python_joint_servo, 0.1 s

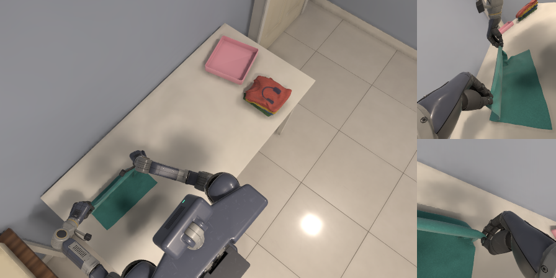R joints 16 30 -45 83 -1 -80 49, 558 -115 112, -5 8 -100, 95 -32 -7, 0, tips 16 42 122, 21 56 125, 4 54 125, -12 50 121, -28 53 109. L joints 44 37 -45 64 78 -73 -76, 558 196 112, 14 -27 -95, -43 85 -31, 0, tips 16 -43 126, 22 -52 126, 4 -51 127, -12 -47 121, -28 -49 109. Torso joints 658. Base. Camera -78 91 1747, 26 -32 -91, -74 -67 2
right.servo_j([0.273, 0.528, -0.780, 1.453, -0.026, -1.400, 0.860])
right.gripper.move(0.000)
right.move_thumb(0.016, 0.042, 0.122)
right.move_index(0.021, 0.056, 0.125)
right.move_middle(0.004, 0.054, 0.125)
right.move_ring(-0.012, 0.050, 0.121)
right.move_little(-0.028, 0.053, 0.109)
left.servo_j([0.774, 0.645, -0.790, 1.115, 1.353, -1.269, -1.321])
left.gripper.move(0.000)
left.move_thumb(0.016, -0.043, 0.126)
left.move_index(0.022, -0.052, 0.126)
left.move_middle(0.004, -0.051, 0.127)
left.move_ring(-0.012, -0.047, 0.121)
left.move_little(-0.028, -0.049, 0.109)
torso.move(0.658)
base.move(0.000, 0.000, 0.000)

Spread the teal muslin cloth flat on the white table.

right.servo_j([0.257, 0.476, -0.798, 1.466, -0.131, -1.423, 0.956])
right.move_thumb(0.016, 0.048, 0.120)
right.move_index(0.021, 0.051, 0.123)
right.move_middle(0.004, 0.053, 0.124)
left.servo_j([0.809, 0.595, -0.808, 1.158, 1.311, -1.270, -1.313])
left.move_thumb(0.016, -0.059, 0.120)
left.move_index(0.021, -0.042, 0.123)
left.move_middle(0.004, -0.044, 0.124)
left.move_little(-0.028, -0.050, 0.109)
